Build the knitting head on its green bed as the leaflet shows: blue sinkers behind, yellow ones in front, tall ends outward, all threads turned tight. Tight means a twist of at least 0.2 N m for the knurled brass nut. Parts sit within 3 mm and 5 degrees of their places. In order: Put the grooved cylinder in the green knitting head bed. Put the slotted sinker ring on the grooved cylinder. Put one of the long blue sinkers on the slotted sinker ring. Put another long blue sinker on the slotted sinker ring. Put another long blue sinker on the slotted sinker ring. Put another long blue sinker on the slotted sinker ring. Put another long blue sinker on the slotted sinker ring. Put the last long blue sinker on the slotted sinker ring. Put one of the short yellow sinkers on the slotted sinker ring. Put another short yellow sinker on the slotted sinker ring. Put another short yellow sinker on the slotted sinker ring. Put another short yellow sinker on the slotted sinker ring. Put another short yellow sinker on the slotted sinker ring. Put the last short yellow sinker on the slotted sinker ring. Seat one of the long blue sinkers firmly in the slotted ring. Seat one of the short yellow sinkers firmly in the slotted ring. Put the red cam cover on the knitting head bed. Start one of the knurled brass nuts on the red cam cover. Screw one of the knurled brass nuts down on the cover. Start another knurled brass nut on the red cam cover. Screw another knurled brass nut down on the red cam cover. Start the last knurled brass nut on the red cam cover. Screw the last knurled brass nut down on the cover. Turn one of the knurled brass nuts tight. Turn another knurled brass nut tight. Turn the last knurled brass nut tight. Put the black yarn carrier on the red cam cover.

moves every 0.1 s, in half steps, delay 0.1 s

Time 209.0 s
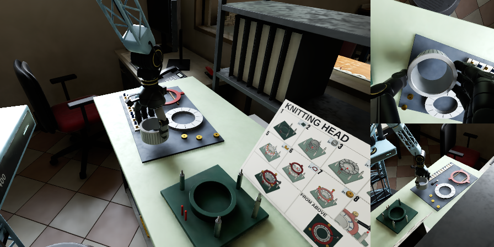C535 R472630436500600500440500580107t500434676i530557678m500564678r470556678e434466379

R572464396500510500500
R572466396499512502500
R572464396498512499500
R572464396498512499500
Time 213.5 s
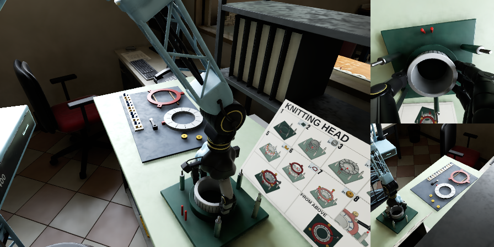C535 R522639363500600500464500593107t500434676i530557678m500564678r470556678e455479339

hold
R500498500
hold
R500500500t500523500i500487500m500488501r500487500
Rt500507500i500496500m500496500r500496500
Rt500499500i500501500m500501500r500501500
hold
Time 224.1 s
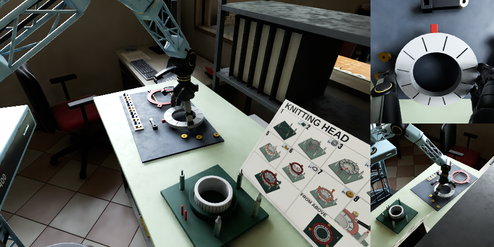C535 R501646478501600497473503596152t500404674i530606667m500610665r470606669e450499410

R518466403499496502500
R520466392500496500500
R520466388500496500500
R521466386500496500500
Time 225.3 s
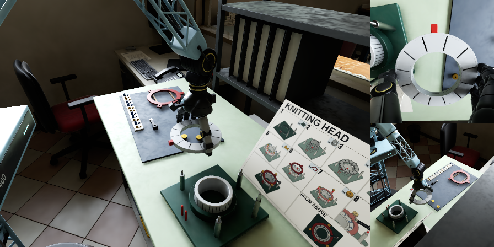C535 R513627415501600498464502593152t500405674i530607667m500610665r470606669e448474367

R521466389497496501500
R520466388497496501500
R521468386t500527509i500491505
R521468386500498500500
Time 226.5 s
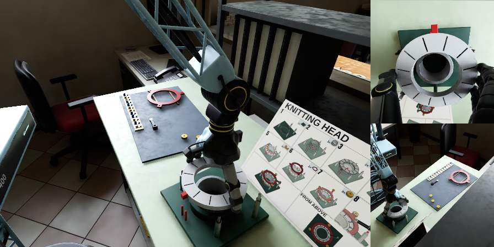C535 R523628362501600498457503590152t500405674i530607667m500611665r470607669e449472338

R499510502
hold
hold
R500496500
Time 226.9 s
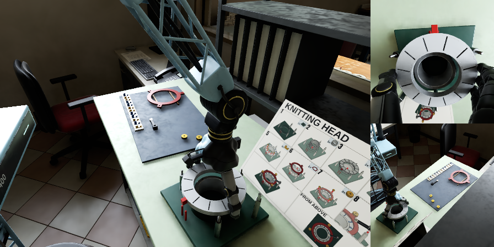C535 R523632362501600497458503591152t500405674i530607667m500611665r470607669e451474338

hold
R501500498501500503500
R504502497500500504500
R505506496500500504500
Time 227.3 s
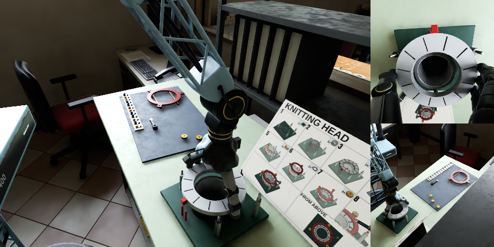C535 R523632362500600497458503591152t500405674i530607667m500611665r470607669e451475338

R504504497
R501502498
R500500500i500491504m500490506
R500502500
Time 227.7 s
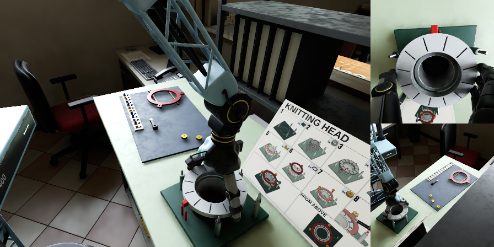C535 R524634361498600497457502590152t500405674i530607667m500611665r470607669e453477338

R499504502
R498506499
R500508500
R500508500
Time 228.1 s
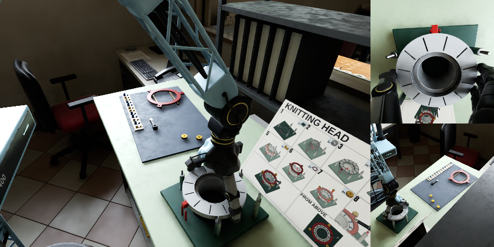C535 R524636361498600497457502590152t500406674i530607667m500611665r470607669e454478338

R500508500
R498506499
R498506499
R500496500t500523507i500487507m500489505r500481508
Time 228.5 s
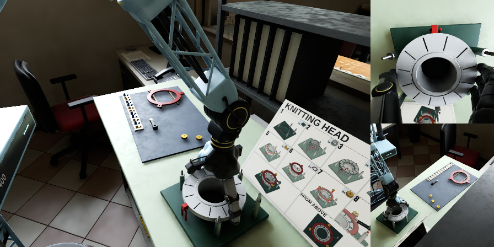C535 R524638361499600497457502590152t500408675i530606667m500609666r470605669e456479338

R497498505t500519505i500491505m500493503r500484507
Ri500492504m500494502
Rt500521506i500491505m500492505r500485507
R494502511t500524506i500489505m500491505r500483507
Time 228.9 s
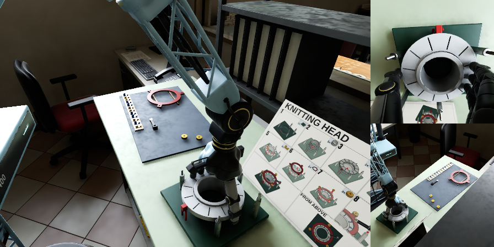C535 R524637360499600498458501591152t500416679i530593674m500597672r470594675e455479336

Rt500529503i500485507m500487507r500479507
R499496502500500500500i500488506
Rt500524502i500492504m500495503r500485504
hold
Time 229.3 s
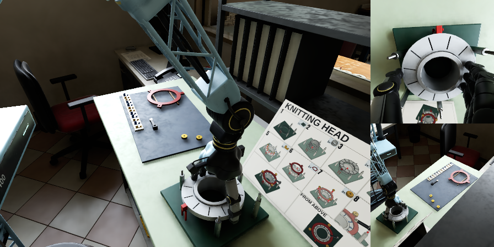C535 R525636359498600500458499591144t500419679i530584679m500586678r470584679e455479335

Rr500493502
Ri500497501r500495502
hold
Rt500520503
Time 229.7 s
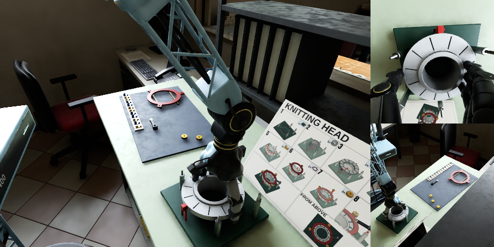C535 R525636359498600501458499591144t500421678i530583681m500588678r470581681e455479334

R495508509t500509502i500499500m500498500r500497500
Rt500499500i500499500m500499500r500500499
Ri500501500m500501500r500501500
hold
Rt500500501i500503500m500502500r500502501
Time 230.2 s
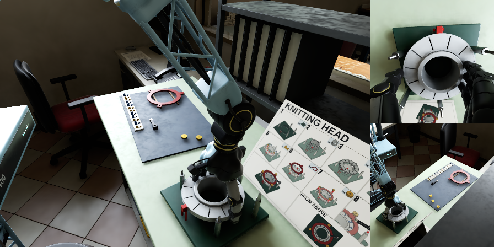C535 R525636360498600501458498591146t500418678i530582680m500588678r470581680e455479334

R497506501t500499501i500502500m500502501r500502501
Rt500494500i500507497m500505498r500506498
R497506501t500487496i500514493m500508496r500513495
Rt500484493i500517491m500510494r500519491
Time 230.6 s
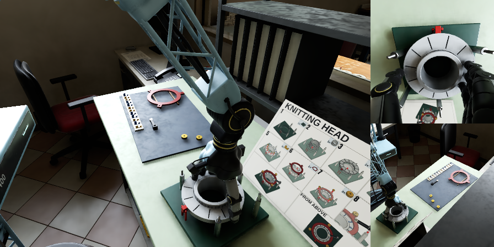C535 R525636360499600500458499591152t500416679i530586680m500591678r470585680e455479334

Rt500483491i500518489m500511493r500520489
Rt500484490i500514490m500511492r500521485
Rt500485490i500512491m500512491r500512490
Rt500486489i500512491m500513491r500509492
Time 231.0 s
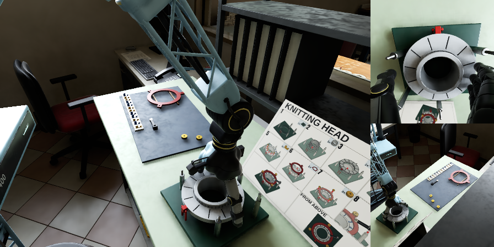C535 R524637360498600499458500591152t500399671i530605669m500603670r470606669e455479336

Rt500489491i500509494m500509494r500504497
Rt500493494i500504497m500504497r500502499
R499500502t500496497i500501500
Ri500498501
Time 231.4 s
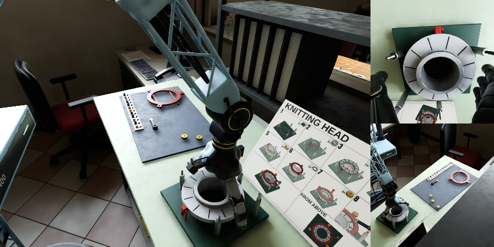C535 R524637360498600499458500591152t500386661i530616662m500614662r470614662e455479336

hold
hold
hold
R500496500
R497480505496500500500
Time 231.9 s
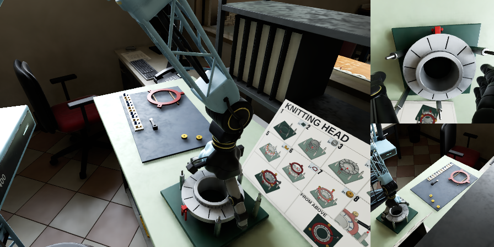C535 R524637360498600499458500591152t500384659i530613663m500614663r470614662e455479336

R493458508
R493436508
R497424501
R501434498
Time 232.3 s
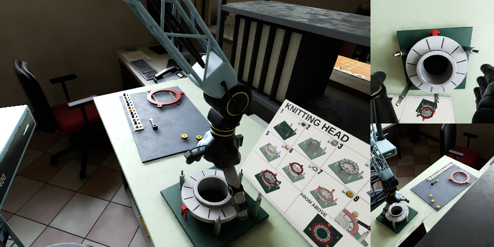C535 R523627361499600497458502591152t500384659i530613663m500614663r470614662e451474338

R500454500
R500478500
hold
hold
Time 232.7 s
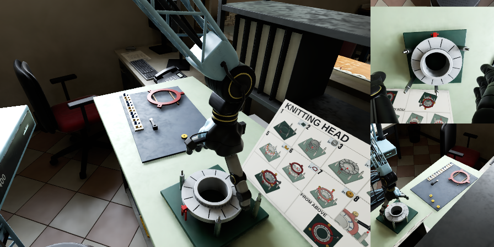C535 R523619361499600497458502591152t500384659i530613663m500614663r470614662e445469337

hold
Rt500501501i500501500m500499501
Rt500506506i500504499m500494505r500503499
Rt500515512i500507497m500485511r500505498
Rt500521515i500508496m500480514r500505498
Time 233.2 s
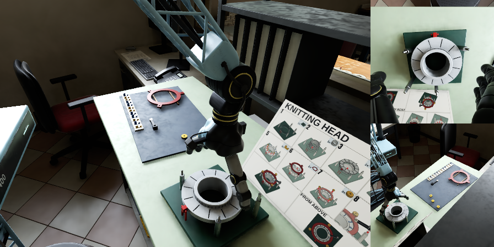C535 R523619361499600497458502591152t500385660i530615662m500612664r470615662e445469337

Rt500519512i500503498m500482511r500502500
Ri500503498r500505497
Ri500502498
Ri500503498
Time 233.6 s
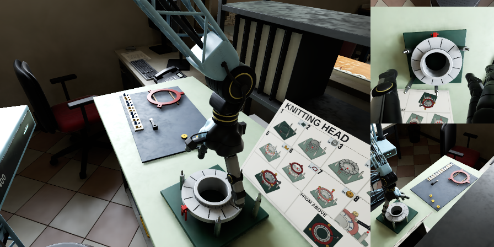C535 R523619361498600497458502591152t500404674i530622659m500593677r470621660e445469337

hold
R499500511500490500500t500504500m500496500
R498502529500472500500t500507500m500492500
R497508551503446499500t500510500m500490500
